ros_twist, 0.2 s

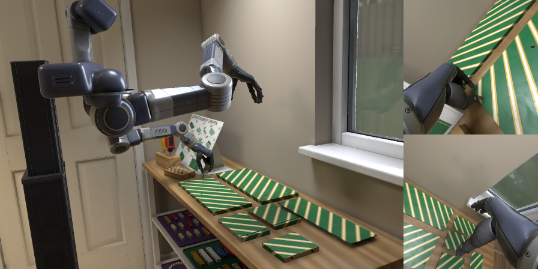R 595 63 1179, 0 0 -100, 100 0 0, 96, tips 15 -12 123, 21 106 124, 4 106 125, -13 107 122, -28 104 102. L 556 417 819, 0 0 -100, -96 28 0, 7, tips 15 -31 124, 15 -63 125, 7 -44 74, -10 -40 66, -22 -39 60. Base. Camera -3 -1159 1330, 32 93 -20, 94 -34 -6

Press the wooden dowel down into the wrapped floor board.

right_twist: {linear: {x: -0.002, y: 0.000, z: 0.001}, angular: {x: 0.00, y: 0.00, z: 0.00}}
right_gripper: {position: 0.096}
right_thumb: {thumb_x: 0.000, thumb_y: 0.000, thumb_z: 0.000}
right_index: {index_x: 0.000, index_y: 0.000, index_z: 0.000}
right_middle: {middle_x: 0.000, middle_y: 0.000, middle_z: 0.000}
right_ring: {ring_x: 0.000, ring_y: 0.000, ring_z: 0.000}
right_little: {little_x: 0.000, little_y: 0.000, little_z: 0.000}
left_twist: {linear: {x: -0.002, y: -0.001, z: -0.035}, angular: {x: 0.00, y: 0.00, z: 0.00}}
left_gripper: {position: 0.007}
left_thumb: {thumb_x: 0.000, thumb_y: 0.000, thumb_z: 0.000}
left_index: {index_x: 0.000, index_y: 0.000, index_z: 0.000}
left_middle: {middle_x: 0.000, middle_y: 0.000, middle_z: 0.000}
left_ring: {ring_x: 0.000, ring_y: 0.000, ring_z: 0.000}
left_little: {little_x: 0.000, little_y: 0.000, little_z: 0.000}
cmd_vel: {linear: {x: 0.000, y: 0.000}, angular: {z: 0.00}}
